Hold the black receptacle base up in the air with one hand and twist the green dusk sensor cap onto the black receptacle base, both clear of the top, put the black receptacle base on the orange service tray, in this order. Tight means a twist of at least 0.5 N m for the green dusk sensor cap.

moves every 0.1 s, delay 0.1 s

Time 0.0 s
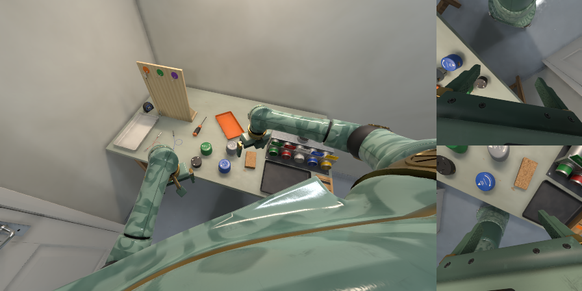C556 R536653345499600500593501537110e595580305 L461655304500600500407500463110e447609234

hold
R497498501 L500497501501499499500
R492495502500500500496 L499493502501497499500
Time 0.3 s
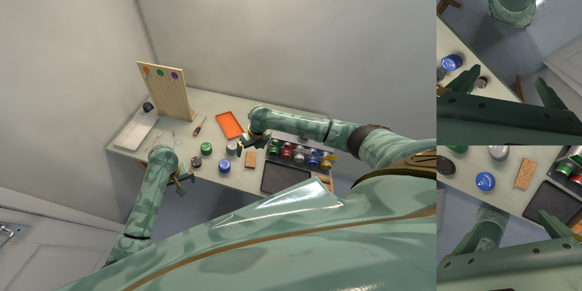C556 R536653345499600500593501537110e595580305 L461654305500600501407500462110e447609234

R485490503 L498487504502495497500e500500501
R476485506 L498481507503492495500e496499503
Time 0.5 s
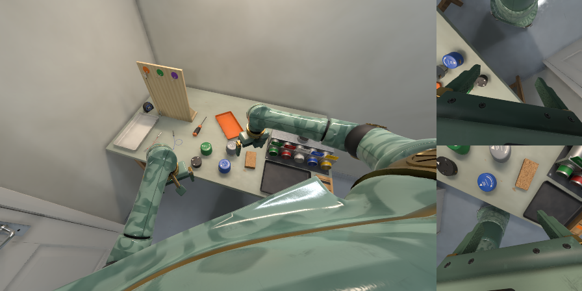C556 R534652346499600500593500537106e594580306 L461653305501600501408502460110e447609234

R468480508 L497474510504489494500e497498505
R461476510500500500497 L496469512505487493500e496498507
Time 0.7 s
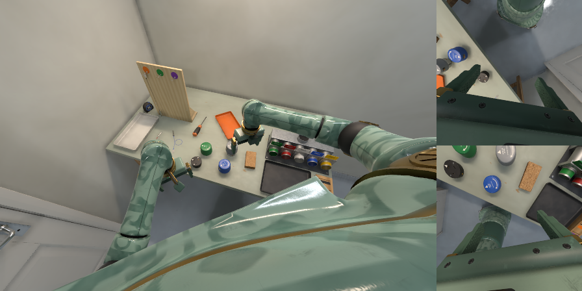C556 R526647348499600500593501537106e588581310 L460646308507600506413508452110e446609235

R459475511 L496467513505486492500e498497508
R458474512 L496466514504486491500e496496510
